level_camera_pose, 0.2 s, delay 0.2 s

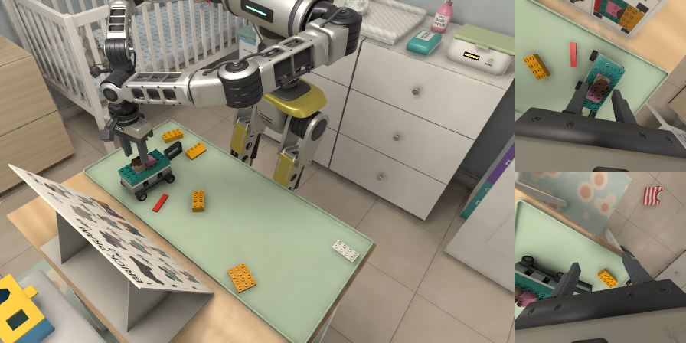R -364 674 912, 0 100 0, -9 0 100, 76. L -299 655 699, 0 100 0, -89 0 46, 44. Base. Camera 787, 3 71 70, 100 -4 0
R409668478500600500491500600076 L425664425500600500411500546044 B500500500

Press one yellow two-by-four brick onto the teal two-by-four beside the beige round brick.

R415660471 L444663418500600500404501528044
